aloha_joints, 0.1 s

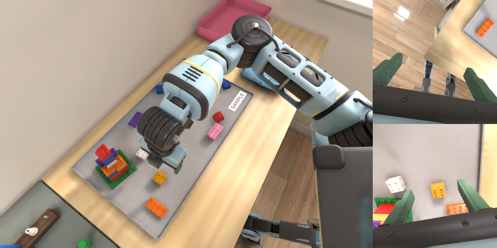R joints 133 37 -102 106 -84 82 -5, 503 -160 862, 1 0 -100, -95 30 -1, 77. L joints 144 36 -84 115 -66 100 -99, 416 133 1024, 0 0 -100, 0 -100 0, 110. Torso joints 330. Base. Camera 415 27 1431, 9 -50 -86, -97 -24 4
[2.505, 0.636, -1.457, 1.999, -1.156, 1.742, -1.726, 1.00, 2.317, 0.647, -1.778, 1.848, -1.465, 1.440, -0.086, 0.70, 0.330, 0.000, 0.000, 0.000]

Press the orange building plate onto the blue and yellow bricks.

[2.506, 0.637, -1.456, 1.998, -1.154, 1.743, -1.726, 1.00, 2.297, 0.503, -1.783, 1.796, -1.470, 1.412, 0.032, 0.70, 0.329, 0.000, 0.000, 0.000]
